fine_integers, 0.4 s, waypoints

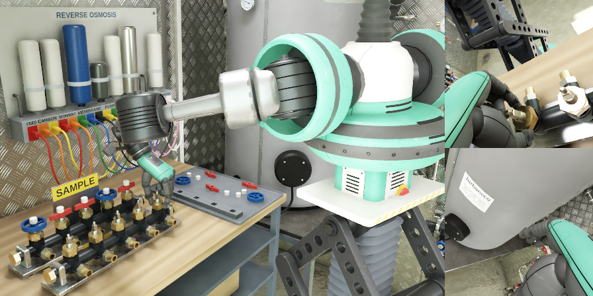R 265 -356 486, -1 0 -100, 88 -48 -1, 96, tips 15 -12 123, 21 106 124, 4 106 125, -13 107 122, -28 104 102. L 434 286 81, 1 0 -100, 86 50 0, 14, tips 16 -25 124, 15 -65 125, 6 -44 71, -10 -40 63, -21 -39 57. Base. Camera -505 753 597, 77 -56 -32, -58 -81 1
26504,-35561,48560,-26918,-16025,125,9600,1496,-1203,12307,2111,10565,12424,395,10634,12532,-1254,10670,12162,-2816,10437,10222,43360,28632,8150,15597,27193,-2,1415,1564,-2537,12352,1489,-6536,12526,598,-4368,7122,-963,-3993,6282,-2078,-3905,5683,0,0,0

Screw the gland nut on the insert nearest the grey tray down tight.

26444,-35508,48590,-26916,-16027,116,9600,1492,-1201,12307,2112,10563,12425,393,10631,12533,-1256,10666,12163,-2816,10434,10224,43387,28848,8319,24089,20235,-8,0,1666,-4209,11962,1889,-4331,11831,605,-4375,6620,-958,-3992,5883,-2071,-3931,5325,2,7,-1
